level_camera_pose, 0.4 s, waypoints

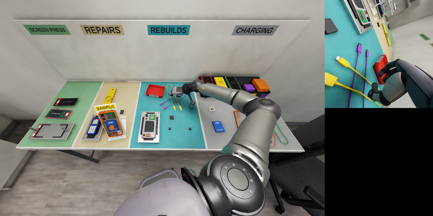R 85 569 500, -4 93 37, -99 -9 13, 10, tips 15 24 91, 15 55 92, 5 37 62, -8 34 55. Base. Head -21 55. Camera 627, 0 82 57, 100 0 0
R521642375496593537401491513010t500500500i500500500m500500500r500500500 B500500500 E500500

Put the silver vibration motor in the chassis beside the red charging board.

R543645379500600501402500520010i500499500m500500499
